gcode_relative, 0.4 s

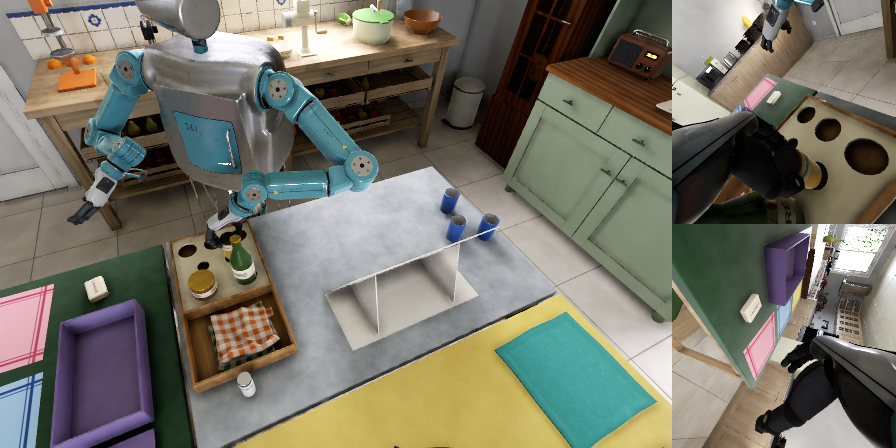R 419 -280 171, 35 -76 -55, 91 42 0, 78, tips 15 0 125, 22 93 126, 4 94 126. L 354 156 120, 0 0 -100, -56 83 0, 37, tips 15 -19 124, 21 -71 126, 4 -70 125. Base. Camera 920 658 928, -66 -20 -73, -30 95 2

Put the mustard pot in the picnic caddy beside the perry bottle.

T1 G91 G1 X0.0 Y0.0 Z0.0 A0.0 B0.0 C0.0 S77.9
T2 G91 G1 X-1.8 Y-3.2 Z-19.6 A0.0 B0.0 C0.0 S22.1
